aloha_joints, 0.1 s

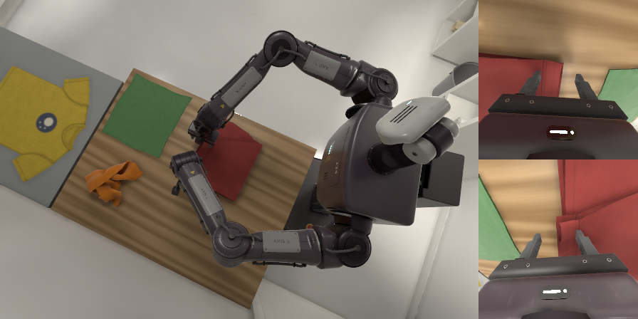R joints 102 8 -126 74 -51 13 80, 589 -29 897, 16 10 -98, -97 17 -14, 70. L joints 97 18 -119 70 -59 12 45, 610 105 897, 13 -7 -99, 97 -17 14, 70. Torso joints 753. Base. Camera 368 223 2011, 5 -19 -98, -97 -26 0
[1.698, 0.306, -2.076, 1.219, -1.025, 0.202, 0.792, 0.63, 1.775, 0.146, -2.193, 1.298, -0.888, 0.224, 1.394, 0.63, 0.753, 0.000, 0.000, 0.000]

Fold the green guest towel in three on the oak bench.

[1.720, 0.319, -2.075, 1.241, -1.034, 0.214, 0.771, 0.61, 1.812, 0.149, -2.214, 1.326, -0.871, 0.251, 1.384, 0.61, 0.754, 0.000, 0.000, 0.000]
